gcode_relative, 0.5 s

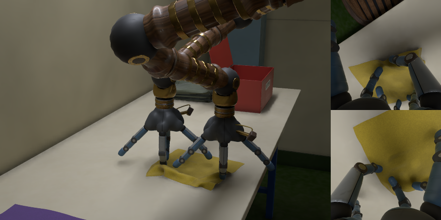R 592 -114 18, 0 0 -100, -26 97 0, 31, tips 0 -26 178, 144 0 158, 0 24 178, -145 0 159. L 391 -92 18, 0 0 -100, -27 96 0, 32, tips 0 25 179, 146 0 157, 0 -27 179, -144 0 160. Base. Camera 93 1127 589, 36 -89 -29, -93 -37 -1

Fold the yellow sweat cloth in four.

T1 G91 G1 X0.0 Y0.0 Z0.0 A0.0 B0.0 C0.0 S11.2
T1 M100 (thumb) 0.0 13.5 -0.2
T1 M100 (middle) 0.0 -6.6 -0.4
T2 G91 G1 X0.0 Y0.0 Z0.0 A0.0 B0.0 C0.0 S16.3
T2 M100 (thumb) 0.0 -6.3 -0.1
T2 M100 (middle) 0.0 7.3 0.0
